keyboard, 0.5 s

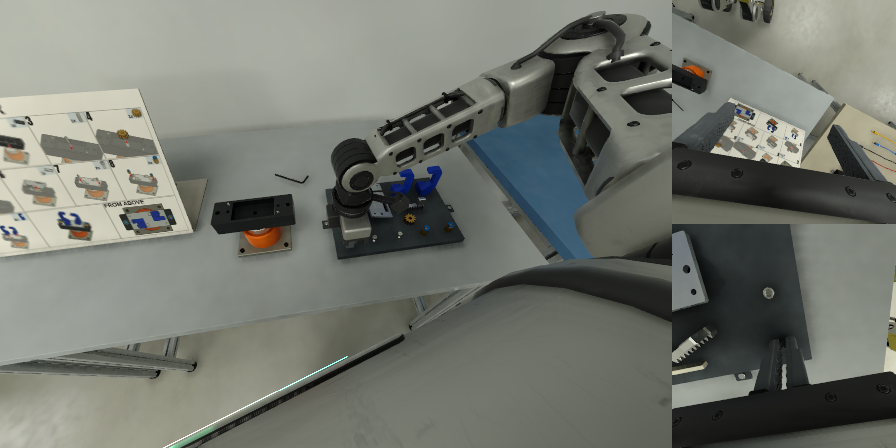R 28 426 261, 0 100 0, 16 0 -99, 7. L -472 -37 36, 0 100 0, -92 0 -39, 110. Base. Head -23 54. Camera 457, 0 81 58, 100 0 0

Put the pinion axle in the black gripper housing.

R> a20 r68 w4 x7
